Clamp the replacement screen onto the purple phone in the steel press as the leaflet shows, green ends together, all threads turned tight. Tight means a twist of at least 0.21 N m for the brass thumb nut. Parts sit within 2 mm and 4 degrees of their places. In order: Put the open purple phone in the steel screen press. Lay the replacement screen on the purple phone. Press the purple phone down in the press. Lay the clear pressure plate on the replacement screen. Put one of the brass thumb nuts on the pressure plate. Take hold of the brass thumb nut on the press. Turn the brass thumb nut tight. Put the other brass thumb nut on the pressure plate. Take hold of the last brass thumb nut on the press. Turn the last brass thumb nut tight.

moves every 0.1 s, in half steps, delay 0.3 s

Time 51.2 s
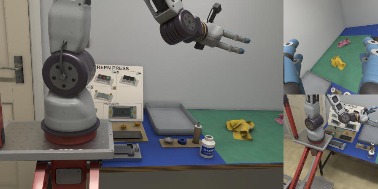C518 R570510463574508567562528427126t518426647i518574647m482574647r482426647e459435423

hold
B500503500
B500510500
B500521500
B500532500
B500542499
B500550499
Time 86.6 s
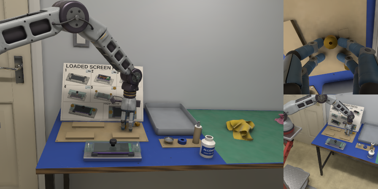C518 R491627522500600500507500600024t518481647i518520647m482517647r482482647e435505474

Rm500486493r500514493
R500496500t500519492i500475489m500487494r500513494
R500474500
R497450497500498500500
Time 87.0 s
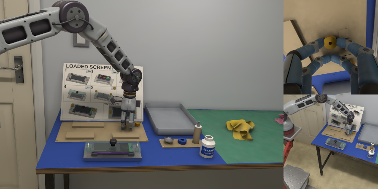C518 R491627522500600500507500600021t518481646i518518646m482506641r482495641e435506474

R489428486500484500500
R478424468501466501500
R457442441501436501500
R441472418500410500500
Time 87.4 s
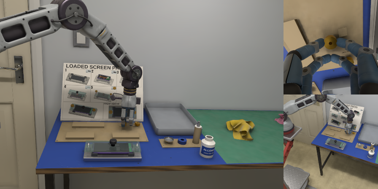C518 R490620521500600500505500600020t518482646i518518646m482506642r482495642e432498472

R431490408500398500500
R431496405500394500500
R430498404500392500500
R430498404499392501500
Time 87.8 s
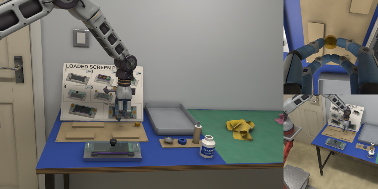C518 R481610508500600500455500589020t518482646i518518646m482506642r482495642e427480464

R430500407499394501500
R434502411499400501500
R444504424500414500500
R456508440500432500500
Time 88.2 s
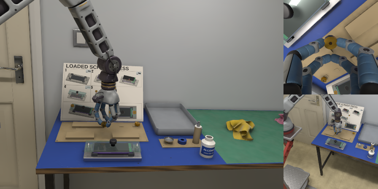C518 R468610490500600501409500540020t518482646i518518646m482506642r482495642e423471457

R470514460499454501500
R481520477499472501500
R492514489
R499506496500496500500
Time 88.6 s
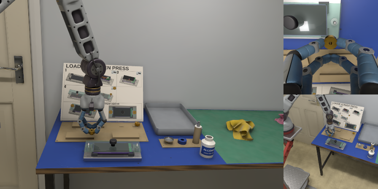C518 R456611474500600501402500479020t518482646i518518646m482506642r482495642e420464450

hold
hold
hold
hold
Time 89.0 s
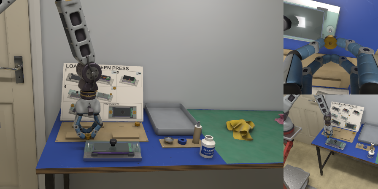C518 R453614470500600500406500466020t518482646i518518646m482506642r482495642e421465449

R500500497
R502500493
R502498490
R503498489
R503500489
R503500489
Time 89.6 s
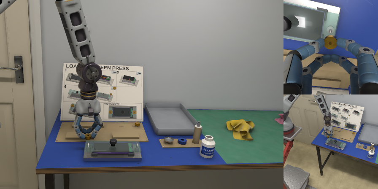C518 R453614470500600500406500466020t518482646i518518646m482506642r482495642e421465449

R503500489
R503500489
R502502493
R500502497
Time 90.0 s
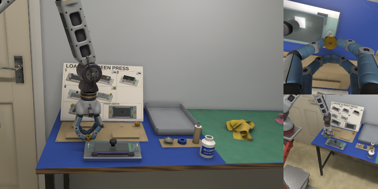C518 R454614467500600500406500466020t518482646i518518646m482506642r482495642e422465447

R500506500
R500510500
R500512500
R500510500
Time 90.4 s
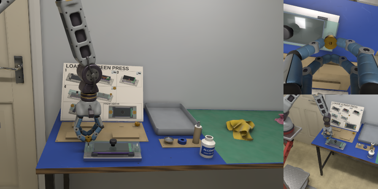C518 R454614466500600500406500466020t518482646i518518646m482506642r482495642e422465447

R500510500
R500500500
hold
R500500500
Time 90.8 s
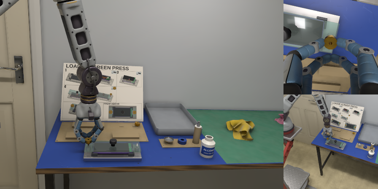C518 R454616466500600500406500466020t518482646i518518646m482506642r482495642e424467447

hold
hold
hold
R501498501
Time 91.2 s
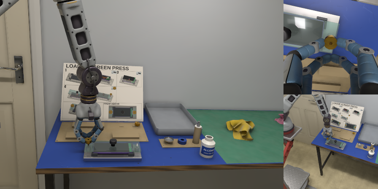C518 R454616466500600500406500466020t518482646i518518646m482506642r482495642e423466447

R501494501
R501490501
R503488500
hold
R500500500
